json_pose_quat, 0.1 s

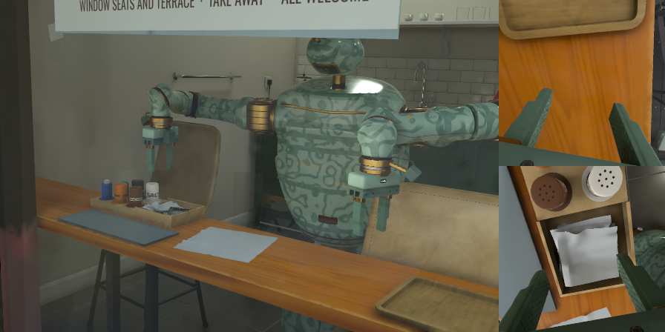R 324 -486 157, 0 -1 -100, -99 15 0, 70. L 553 203 141, 1 -1 -100, 86 -51 1, 60. Base. Camera 1656 420 474, -89 -41 -19, -42 91 4
{"right": {"position": [0.324, -0.486, 0.157], "rotation": [0.004, 0.652, -0.758, 0.002], "gripper": 0.070}, "left": {"position": [0.553, 0.203, 0.141], "rotation": [0.005, 0.869, 0.494, 0.001], "gripper": 0.060}, "base": [0.000, 0.000, 0.000]}

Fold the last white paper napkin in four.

{"right": {"position": [0.342, -0.465, 0.157], "rotation": [0.000, 0.666, -0.746, 0.001]}, "base": [-0.002, -0.010, -0.028]}
